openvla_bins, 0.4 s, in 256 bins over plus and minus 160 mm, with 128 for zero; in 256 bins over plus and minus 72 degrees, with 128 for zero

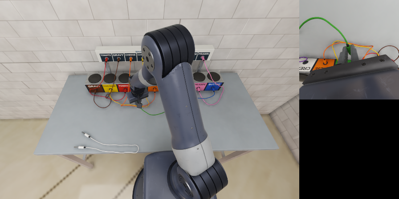R -73 19 819, -8 46 89, -90 35 -26, 12. Base. Head 0 55. Camera 1571, 0 -57 -82

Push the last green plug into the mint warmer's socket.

131 107 186 128 150 158 0 128 128 128 128 128
